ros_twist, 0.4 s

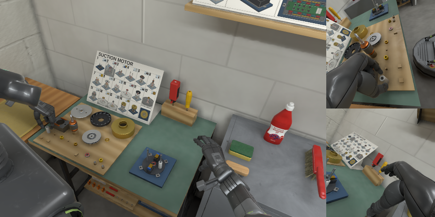R 558 -182 152, 33 56 -76, 49 59 64, 96, tips 15 -12 123, 21 106 124, 4 106 125, -13 107 122, -28 104 102. L 292 506 48, -14 -10 -98, -57 82 0, 14, tips 15 -27 124, 15 -67 125, 7 -44 74, -10 -41 66, -22 -39 59. Base. Camera -17 -388 868, 63 44 -64, 62 -79 7

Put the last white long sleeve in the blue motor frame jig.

right_twist: {linear: {x: 0.000, y: 0.000, z: 0.000}, angular: {x: 0.00, y: 0.00, z: 0.00}}
right_gripper: {position: 0.096}
right_thumb: {thumb_x: 0.000, thumb_y: 0.000, thumb_z: 0.000}
right_index: {index_x: 0.000, index_y: 0.000, index_z: 0.000}
right_middle: {middle_x: 0.000, middle_y: 0.000, middle_z: 0.000}
right_ring: {ring_x: 0.000, ring_y: 0.000, ring_z: 0.000}
right_little: {little_x: 0.000, little_y: 0.000, little_z: 0.000}
left_twist: {linear: {x: 0.001, y: -0.001, z: -0.003}, angular: {x: 0.00, y: 0.00, z: 0.00}}
left_gripper: {position: 0.010}
left_thumb: {thumb_x: -0.001, thumb_y: -0.011, thumb_z: 0.000}
left_index: {index_x: 0.000, index_y: 0.012, index_z: 0.000}
left_middle: {middle_x: 0.000, middle_y: 0.000, middle_z: 0.000}
left_ring: {ring_x: 0.000, ring_y: 0.000, ring_z: 0.000}
left_little: {little_x: 0.000, little_y: 0.000, little_z: 0.000}
cmd_vel: {linear: {x: 0.000, y: 0.000}, angular: {z: 0.000}}
